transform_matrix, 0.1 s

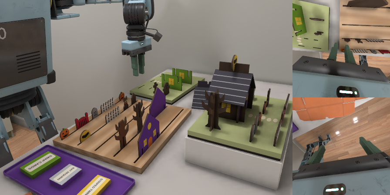R 310 -507 1057, 0 0 -100, 0 -100 0, 110. L 369 328 940, 0 0 -100, 3 -100 0, 22. Base. Camera 1026 -334 1235, -63 67 -40, 74 67 -5
right matrix: 1.000 0.000 0.000 0.310 0.000 -1.000 0.000 -0.507 0.000 0.000 -1.000 1.057; gripper: 0.110
left matrix: 0.999 0.034 -0.001 0.369 0.034 -0.999 0.003 0.328 -0.001 -0.003 -1.000 0.940; gripper: 0.022
base: 0.000 0.000 0.000

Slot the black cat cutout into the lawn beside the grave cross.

left matrix: 0.956 -0.293 0.000 0.371 -0.293 -0.956 0.003 0.307 -0.001 -0.003 -1.000 0.941
